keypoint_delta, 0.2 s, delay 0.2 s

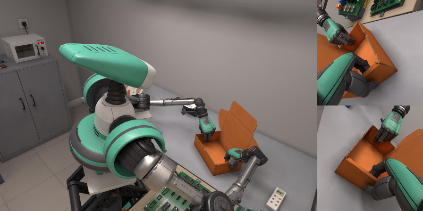R 402 795 715, 5 100 7, -28 -6 96, 6, tips 16 36 124, 22 57 123, 6 57 123, -10 43 55, -22 42 50. L 315 800 917, 20 98 7, -27 -1 96, 6, tips 17 -32 124, 22 -52 122, 5 -52 121, -10 -44 55, -22 -42 51. Base. Camera 843, 3 54 84, 100 -5 0

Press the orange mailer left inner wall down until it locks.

R500503501497500506500501496t502515494i500497499m500497499r500500501l501500500 L510515488484499512482502523t502472488i500504498m500505497r500501501l501501500 B500500500
